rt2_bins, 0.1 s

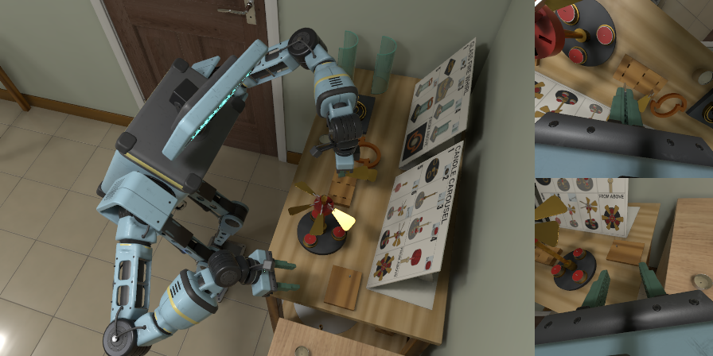R 524 -249 154, 70 39 -60, 50 -87 0, 49. L 552 110 177, 1 1 -100, -36 93 1, 2. Base. Camera 706 -661 1311, -26 49 -83, 92 37 -7

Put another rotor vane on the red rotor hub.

0 128 128 128 128 128 128 141 125 114 142 128 128 141 255 128 128 128
